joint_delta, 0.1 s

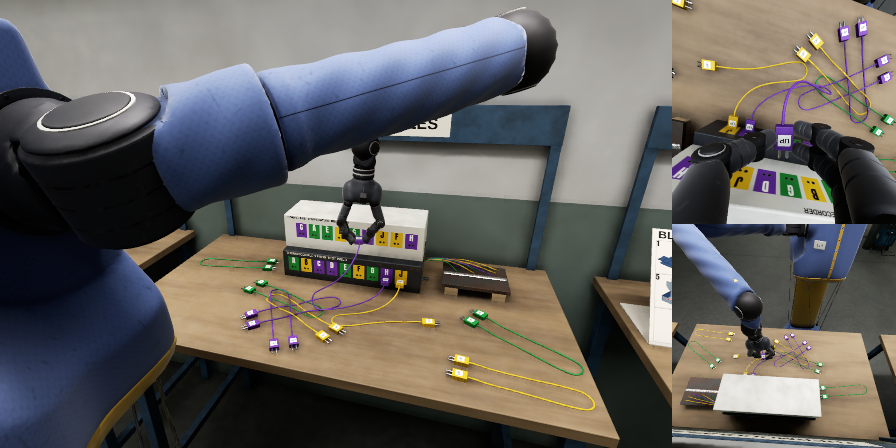R joints 109 49 -119 105 -72 11 43, 748 -335 218, -1 5 -100, -19 98 6, 19, tips 0 -21 176, 15 21 178, -15 21 177. Torso joints 823. Base. Camera -222 -562 667, 88 27 -38, 29 -96 -2

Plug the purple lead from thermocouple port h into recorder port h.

R505541486475499490503485t500517493i500485495m500486495 B500500500
